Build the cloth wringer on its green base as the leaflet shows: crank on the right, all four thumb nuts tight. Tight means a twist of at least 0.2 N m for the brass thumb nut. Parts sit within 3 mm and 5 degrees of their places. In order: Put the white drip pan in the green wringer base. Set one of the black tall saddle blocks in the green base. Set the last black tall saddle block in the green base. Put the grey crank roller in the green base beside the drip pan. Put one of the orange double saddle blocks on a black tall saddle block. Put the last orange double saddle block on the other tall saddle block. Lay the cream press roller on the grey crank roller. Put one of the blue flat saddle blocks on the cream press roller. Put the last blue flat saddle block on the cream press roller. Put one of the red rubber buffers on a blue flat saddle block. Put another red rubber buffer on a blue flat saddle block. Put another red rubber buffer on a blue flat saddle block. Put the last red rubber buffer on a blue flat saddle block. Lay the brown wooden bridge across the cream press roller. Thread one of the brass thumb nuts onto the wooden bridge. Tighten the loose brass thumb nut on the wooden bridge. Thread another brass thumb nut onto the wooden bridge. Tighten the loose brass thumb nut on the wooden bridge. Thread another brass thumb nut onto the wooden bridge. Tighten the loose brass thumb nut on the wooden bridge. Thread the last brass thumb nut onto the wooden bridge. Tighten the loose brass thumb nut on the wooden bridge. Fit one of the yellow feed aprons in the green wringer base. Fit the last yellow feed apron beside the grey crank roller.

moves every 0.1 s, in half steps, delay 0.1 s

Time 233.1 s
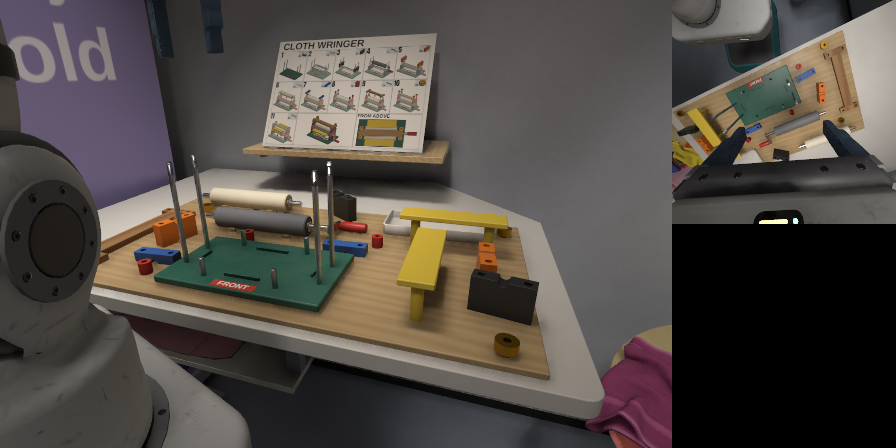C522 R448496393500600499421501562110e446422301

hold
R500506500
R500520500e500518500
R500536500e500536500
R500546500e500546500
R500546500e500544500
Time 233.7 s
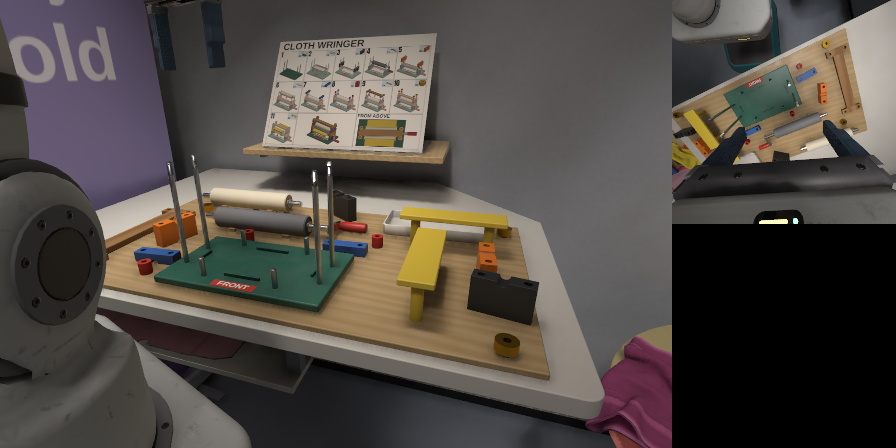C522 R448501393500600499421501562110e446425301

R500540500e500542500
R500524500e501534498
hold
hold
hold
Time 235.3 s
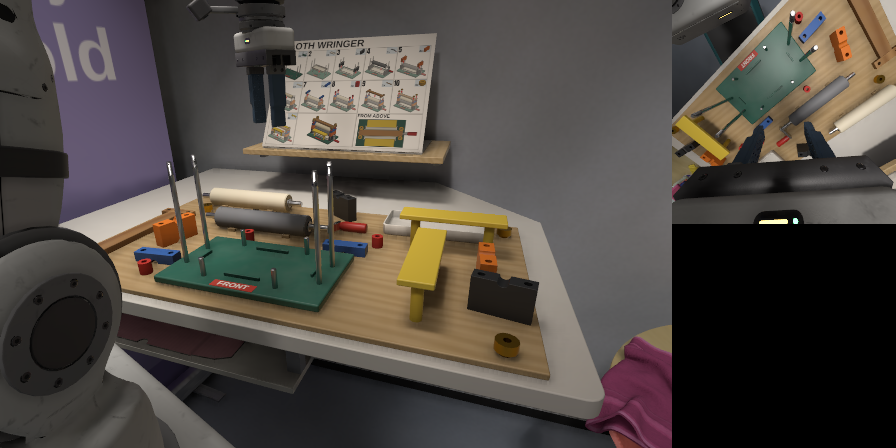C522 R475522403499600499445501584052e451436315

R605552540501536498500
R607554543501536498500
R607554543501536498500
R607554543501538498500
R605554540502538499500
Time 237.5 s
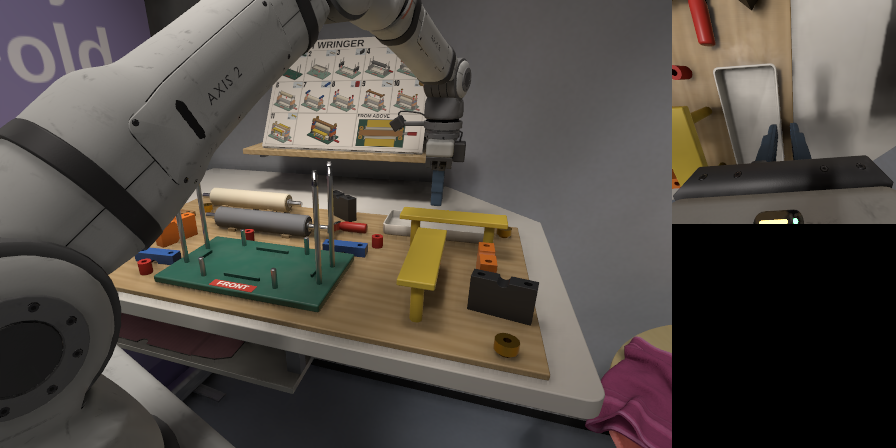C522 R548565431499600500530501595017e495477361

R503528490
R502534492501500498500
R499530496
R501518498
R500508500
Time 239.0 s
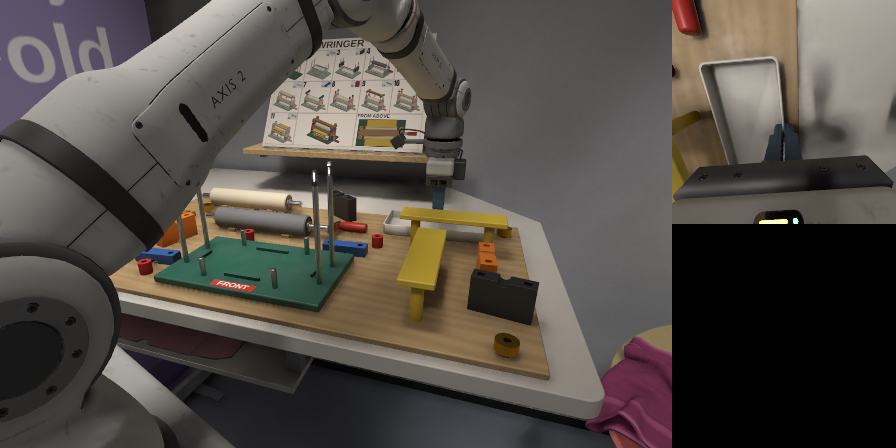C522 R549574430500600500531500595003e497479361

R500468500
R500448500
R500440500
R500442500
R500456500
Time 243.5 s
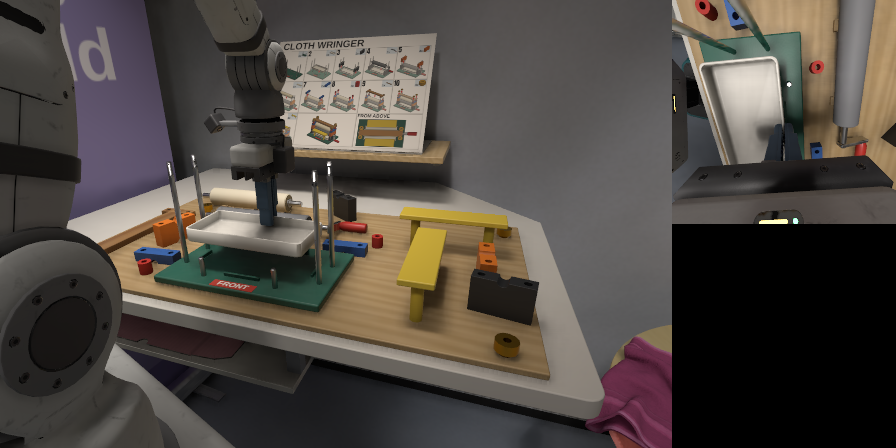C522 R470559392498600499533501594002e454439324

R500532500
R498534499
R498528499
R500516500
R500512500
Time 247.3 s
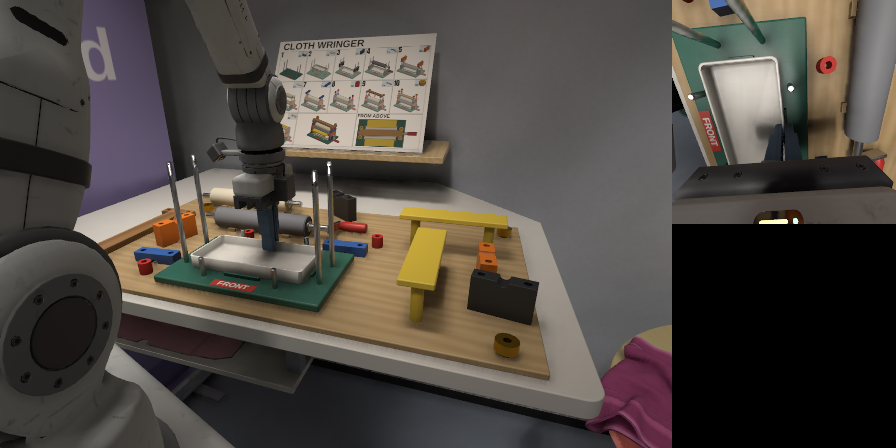C522 R470570392500600499533501594002e455442332

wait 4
R500504500500500500514
R500504500500500500510
hold
R500502500
hold
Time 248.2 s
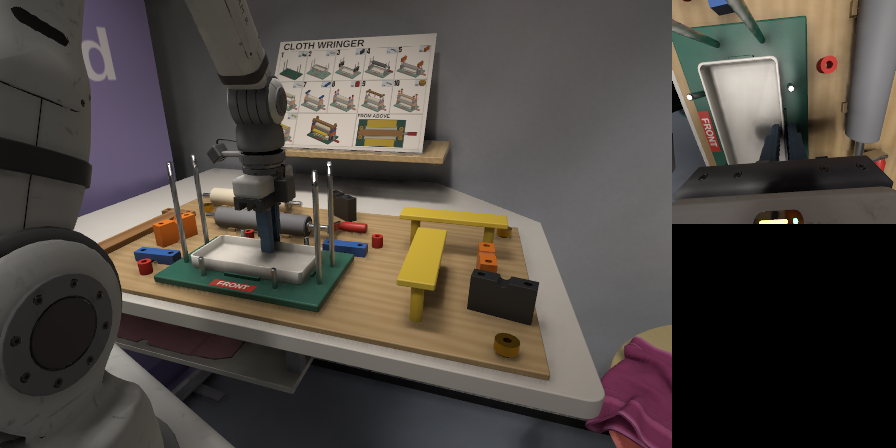C522 R470570392500600499533501594012e455442332

hold
R500492500
R500480500
R499472502500498500500
R503468505501496502500
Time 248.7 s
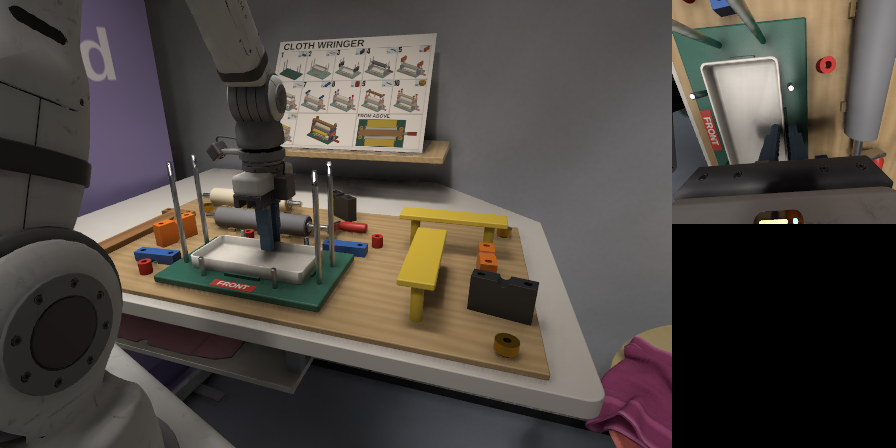C522 R470569392500600499533501594012e455441331

R509474519503490505500
R521484537502482509500
R532490558503470513540
R544490578503460519540
R551488590504454524540
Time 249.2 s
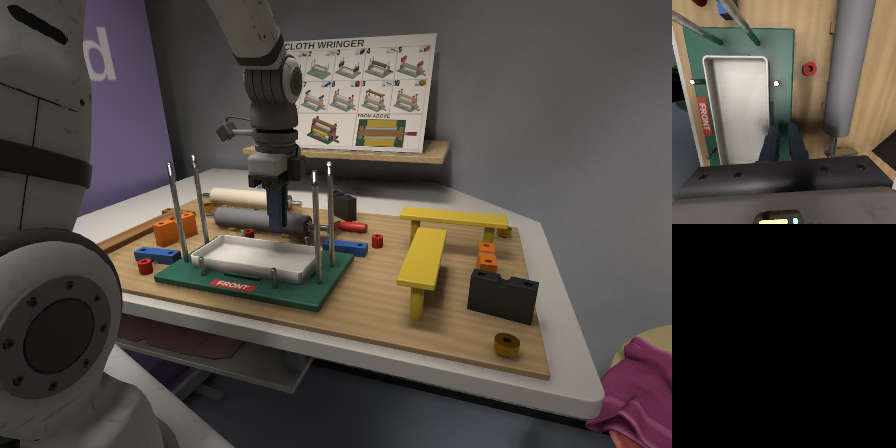C522 R474563399494600500520501598012e457442332

R557488598502448525540
R559486598499446527540
R557486596497448526540
R553488589496452524540
R546488578494456521538
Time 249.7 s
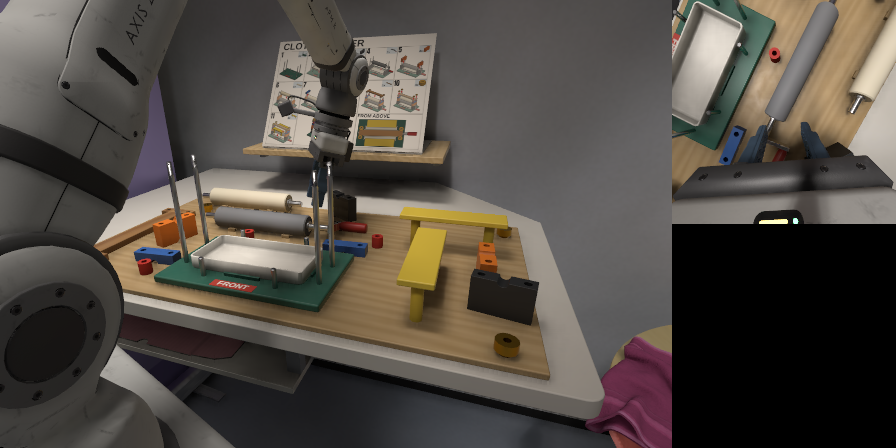C522 R487560421473596494479501598047e472458354

R537490564493464517500
R530494549493472513500
R524494535496480509500
R515496523497486505500
R508498510
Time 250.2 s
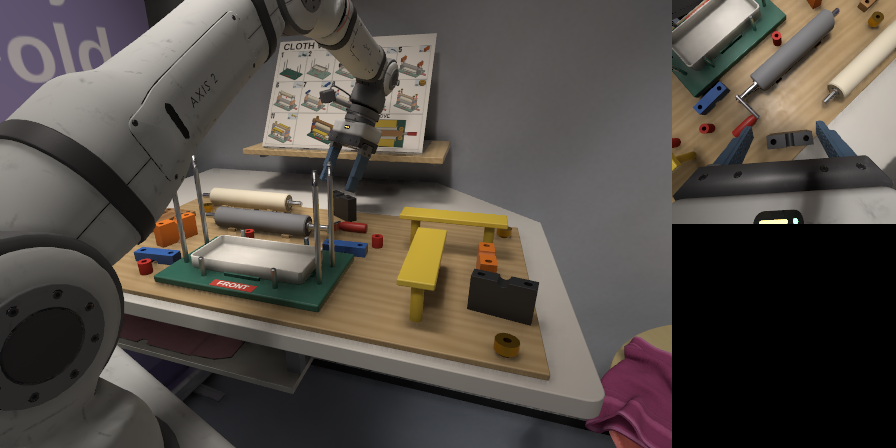C522 R498557440462590477447499585090e482481372

R501500504
R500498500500500500500
hold
R500500500
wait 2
R499508502
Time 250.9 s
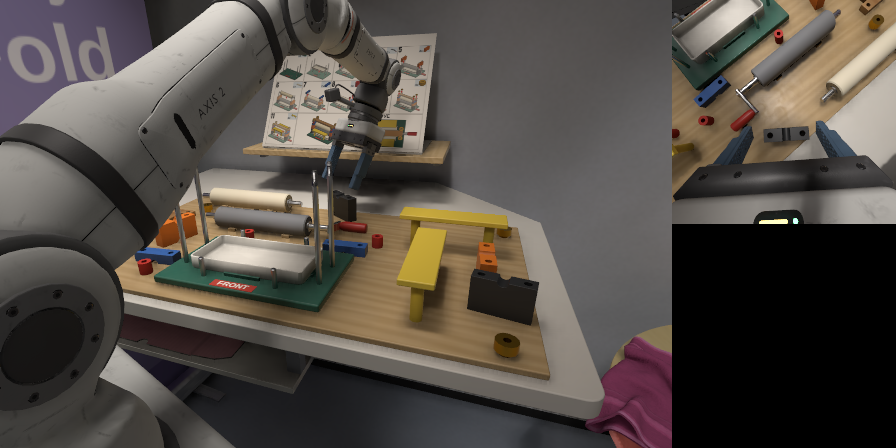C522 R499557441462589475444500583090e483484374

R501518504
R501534504501500502500
R501544502
R500544500
R500536500
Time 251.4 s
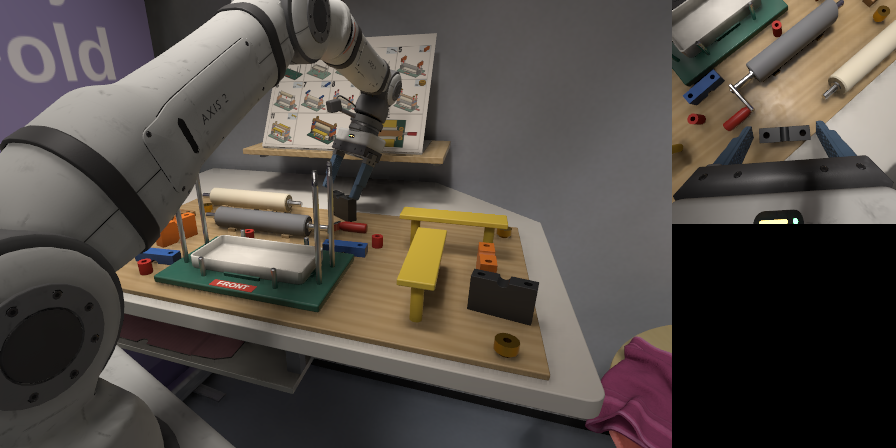C522 R499563442461589475444499583090e484487375

R500526500
R500516500
R500508500
hold
hold
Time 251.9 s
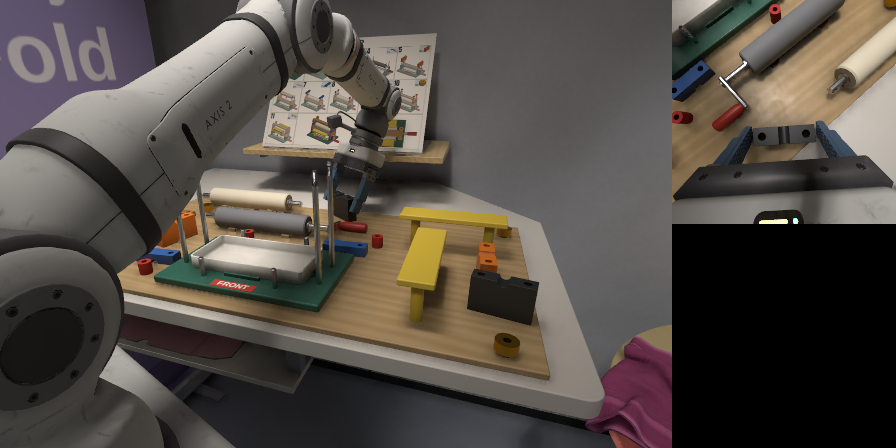C522 R499569442461589475444498583090e484489376

R500498500500500500475
hold
hold
hold
hold
hold
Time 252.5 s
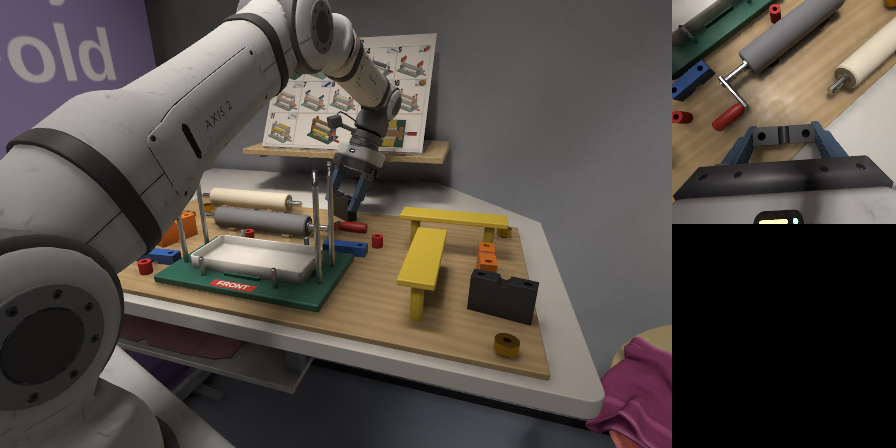C522 R499569442461589475444499583076e484490376

hold
R500490500
R500478500
R498458499
R499442498
R501438498
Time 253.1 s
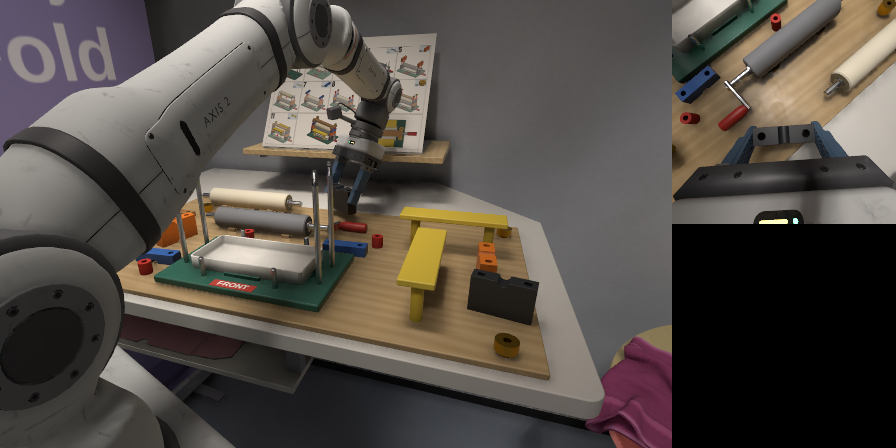C522 R499564442461589475444499583076e484488375

R501448498
R500464500
R498476499
R500488500
hold
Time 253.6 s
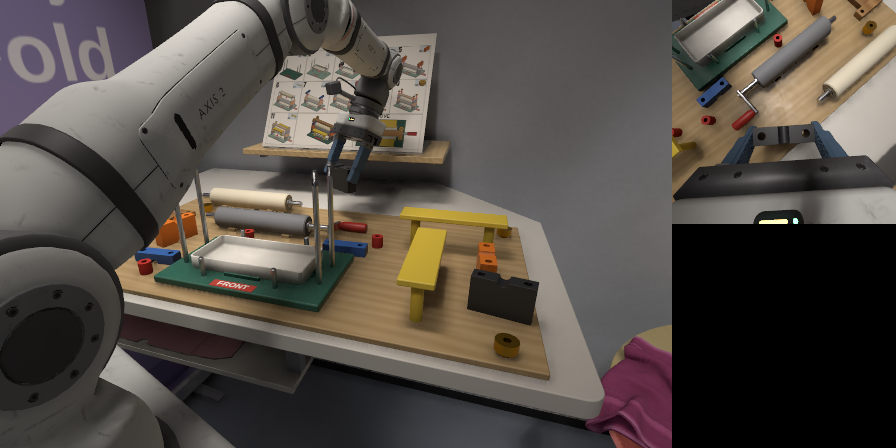C522 R499553442461589475444498583076e483484373

R500500500
hold
R500498500
R500488500
R499472498
R497446487500504500500
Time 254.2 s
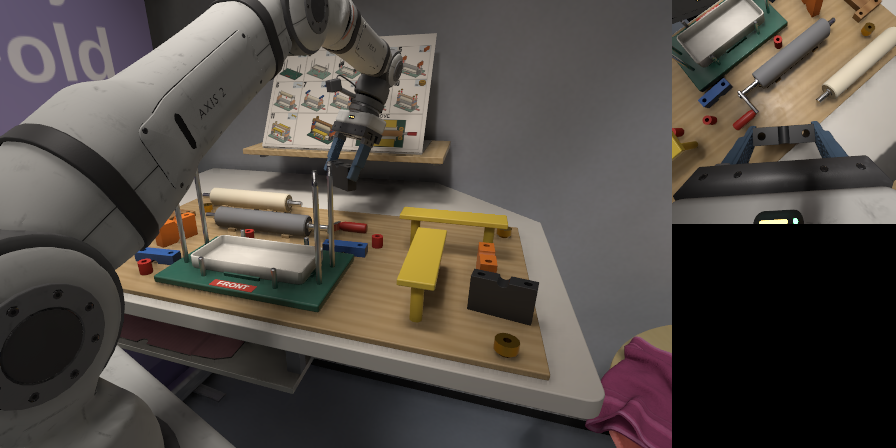C522 R499552442461589475444499583076e483484373

R496428474500510500500
R495424447500520500500
R491434423500530500500
R489444402500536500500
R489454392498540499500
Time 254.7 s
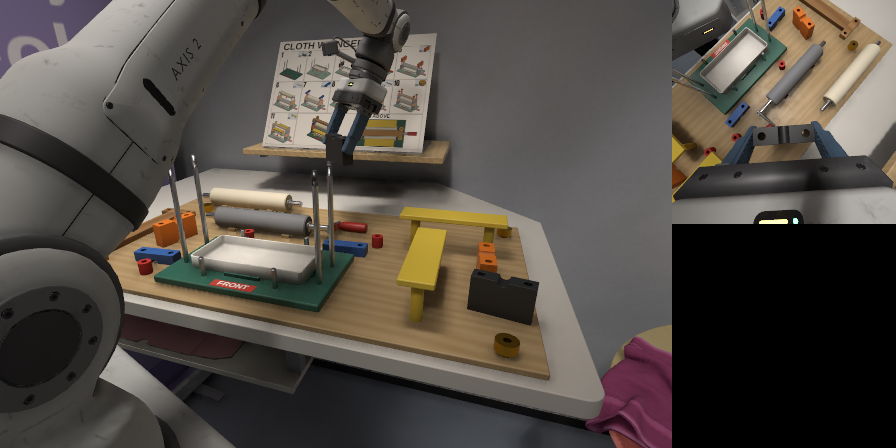C522 R498535430458589483459498591076e480468361

R490458390498542499500
R490458390498542499500
R490458390498542499500
R490460390498542499500
R491460392498540501500
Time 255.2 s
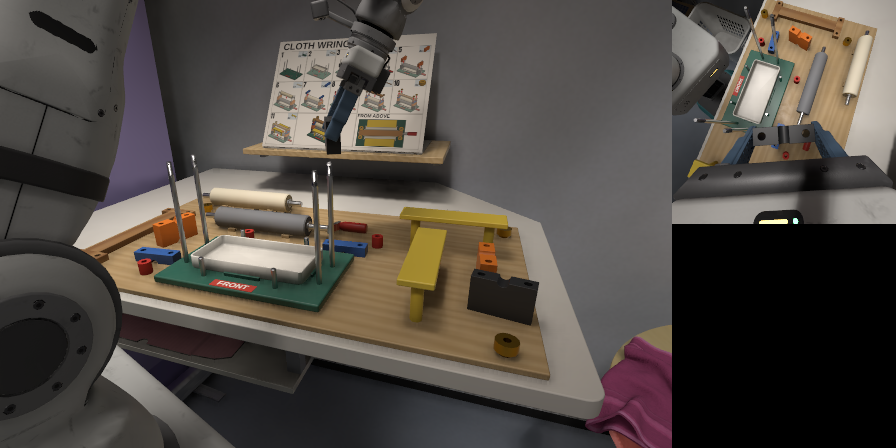C522 R495525401455589499496499600076e471445332

R492462398498538501500
R494466412498534499500
R495474426498528499500
R496488443498520499500
R498504460498514499500
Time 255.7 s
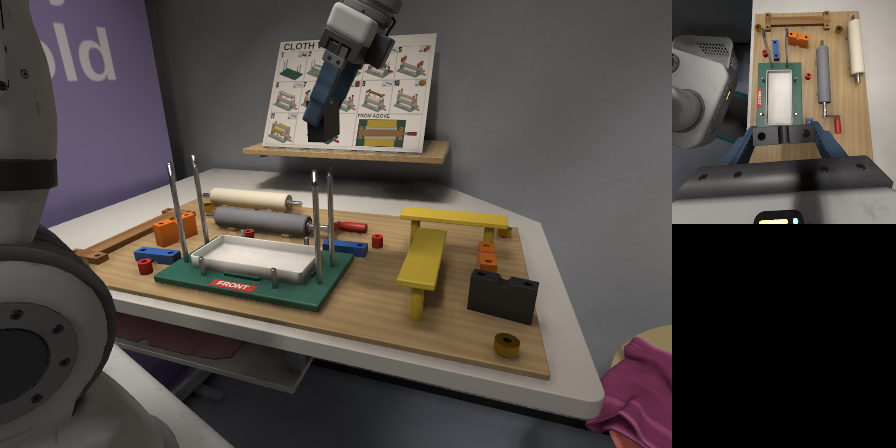C522 R493517379456589512526500597076e458436307

R499514479500508500500
R500518492
hold
R500504500
hold
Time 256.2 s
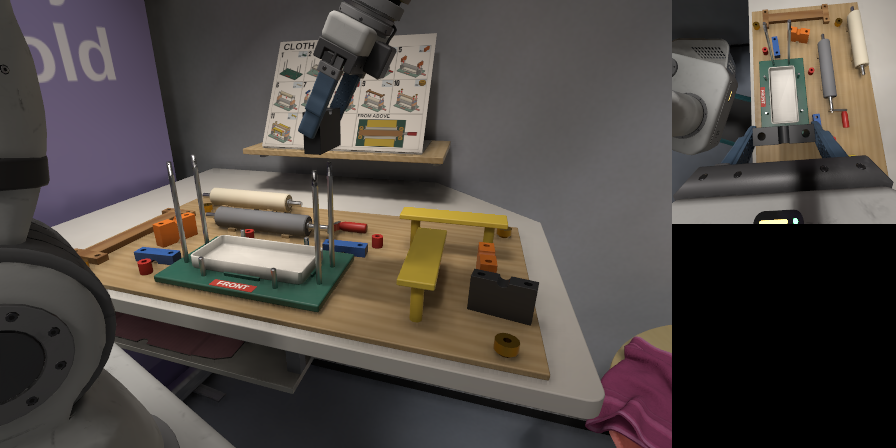C522 R493519373457589514532500595076e455435303

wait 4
R498508499
R498518499500502500500
R498524499
R498524499
R498524499502500499500
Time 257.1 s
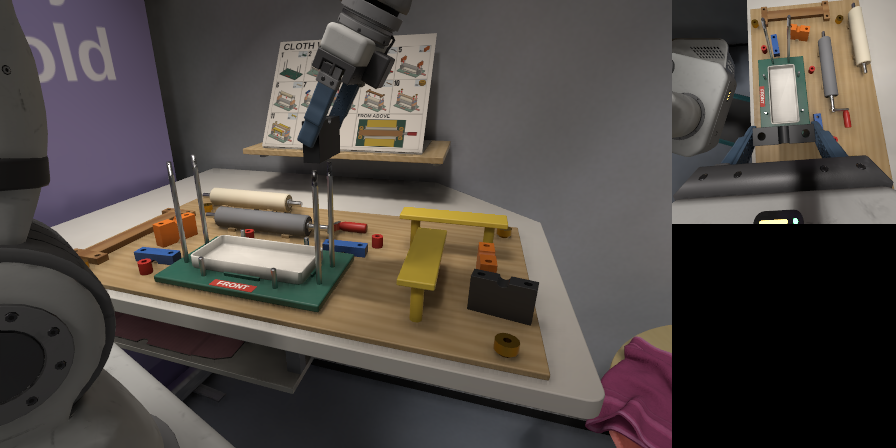C522 R492523373457589515533500594076e456435304

R498522499
R501522498
R501522498
R502520501
R500516500
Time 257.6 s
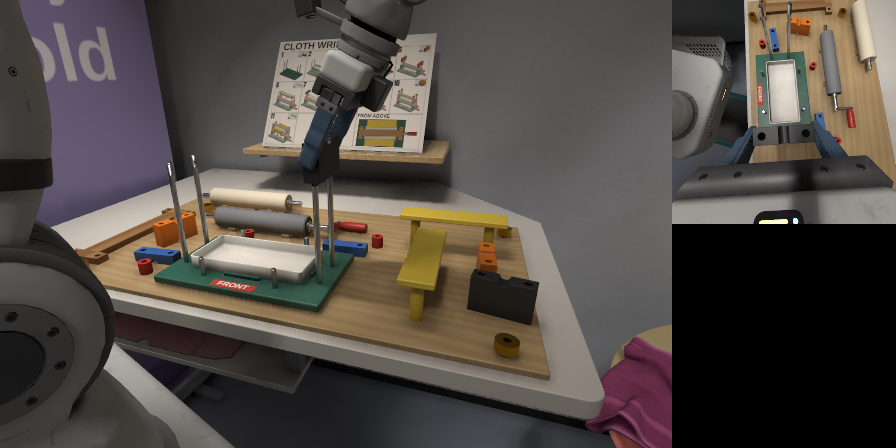C522 R492529373458589516533499594076e457435305

hold
R500510500498500499500
hold
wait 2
R499502502
R499496502
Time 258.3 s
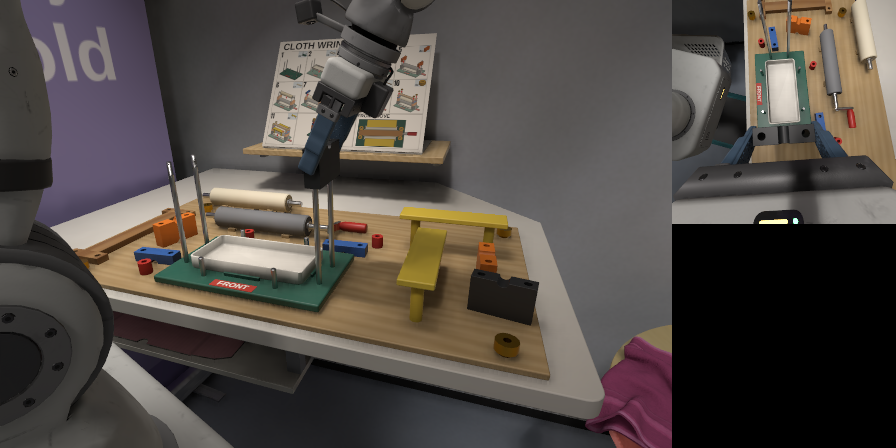C522 R492530373457589517533498594076e457435305

R498498501496500499500
hold
R498506499498500499500
R500508500
R500506500
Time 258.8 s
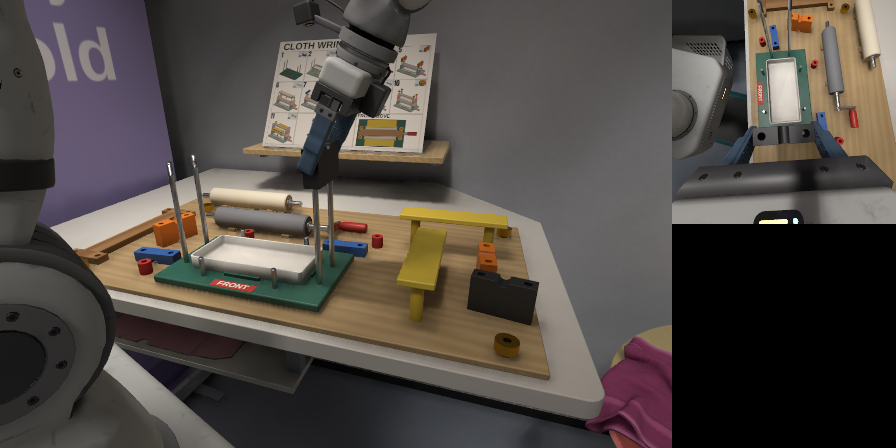C522 R492531373458590514533501594076e457435306

hold
hold
hold
hold
R500512500
R500526500
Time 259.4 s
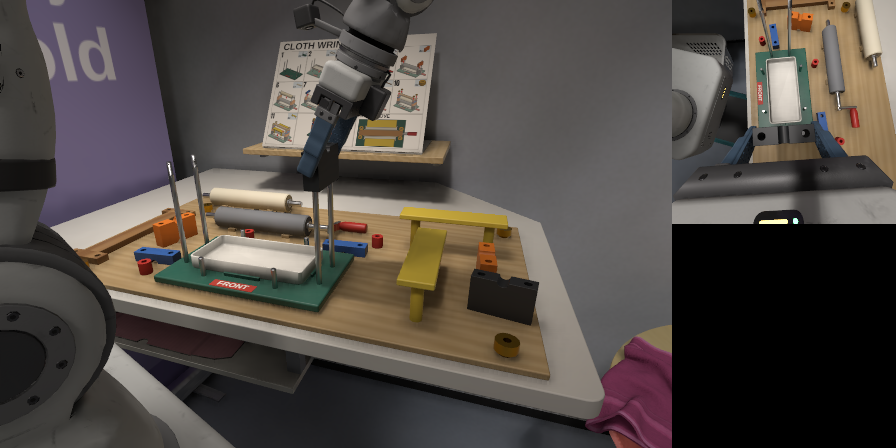C522 R492531373458590514533500594076e458435306

R500542500
R500554500
R500562500
R500564500
R500564500
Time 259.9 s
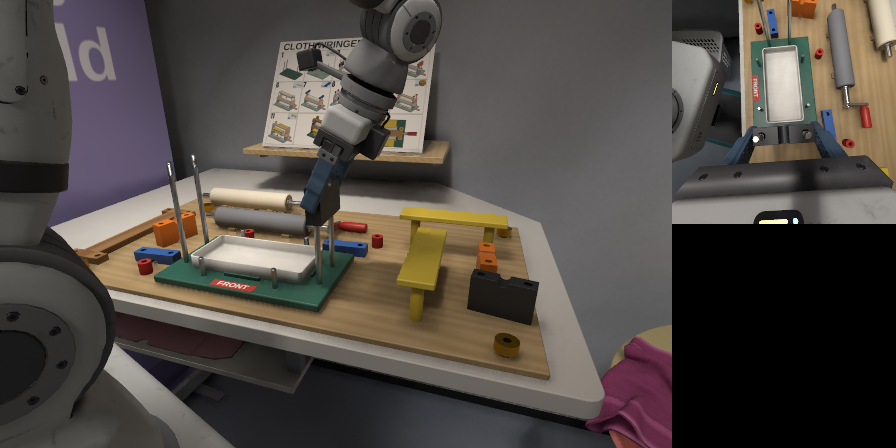C522 R492545373458590514533501595076e462437311

R500562500
R500562500
R500560500500500500500
R500550500
R500538500500500500514
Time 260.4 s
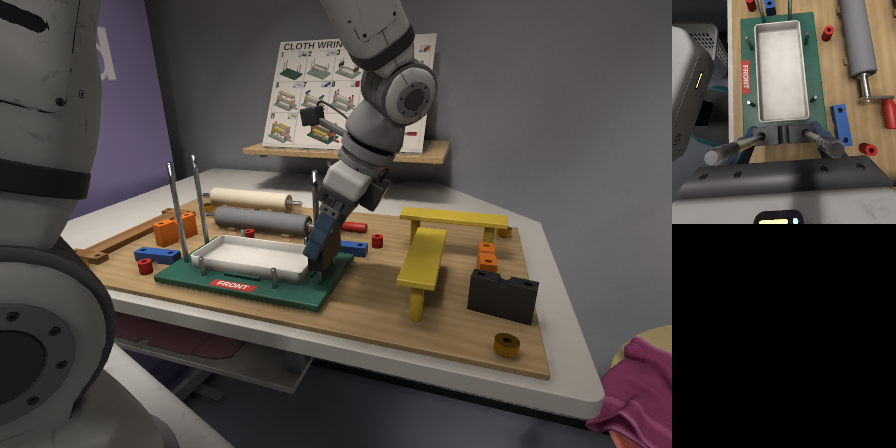C522 R492561373457589514533501595076e470440319

R500524500500500500509
R500516500
hold
hold
hold
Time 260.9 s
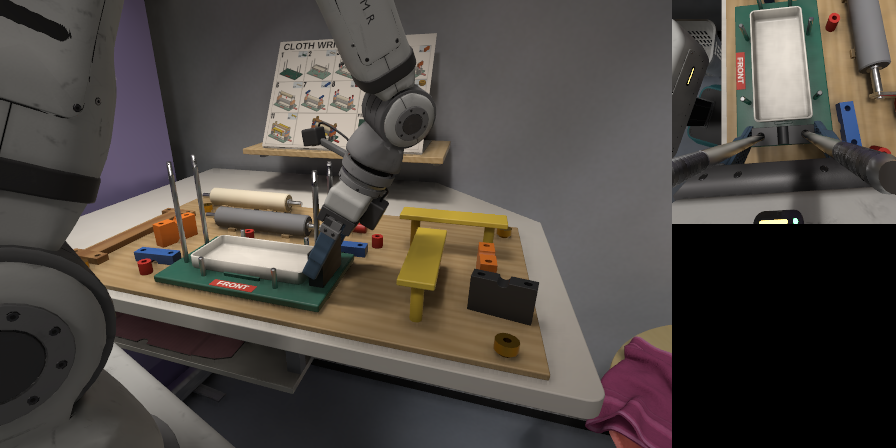C522 R492566373457589514533501595085e474442322

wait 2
R500488500
R500474500
R500456500
R500448500
R507456498500494500500
